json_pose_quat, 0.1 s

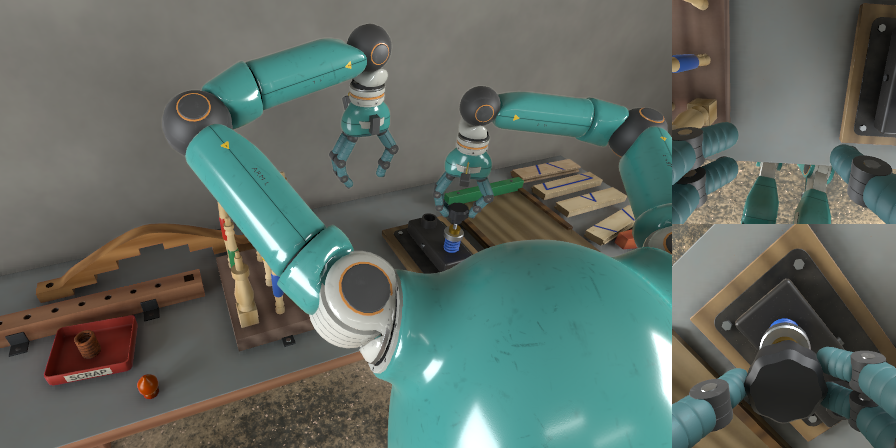R 451 -60 175, -1 0 -100, 39 92 0, 37, tips 0 -28 145, 12 26 146, -12 27 146. L 432 157 293, 1 -1 -100, 24 -97 1, 54, tips 0 36 145, 12 -35 146, -12 -35 147. Base. Camera -301 307 742, 79 -10 -61, -13 -99 0
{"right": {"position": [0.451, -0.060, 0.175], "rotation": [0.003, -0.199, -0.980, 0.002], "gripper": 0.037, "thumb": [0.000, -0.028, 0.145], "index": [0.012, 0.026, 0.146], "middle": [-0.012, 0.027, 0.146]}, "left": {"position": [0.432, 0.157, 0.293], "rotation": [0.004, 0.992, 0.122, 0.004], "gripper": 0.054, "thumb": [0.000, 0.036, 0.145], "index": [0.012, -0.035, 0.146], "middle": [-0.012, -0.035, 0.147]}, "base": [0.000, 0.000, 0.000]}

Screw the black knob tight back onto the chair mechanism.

{"right": {"position": [0.452, -0.061, 0.172], "gripper": 0.023, "thumb": [0.000, -0.003, 0.136], "index": [0.012, 0.006, 0.140], "middle": [-0.012, 0.005, 0.139]}, "left": {"gripper": 0.055, "thumb": [0.000, 0.037, 0.145], "middle": [-0.012, -0.036, 0.147]}}
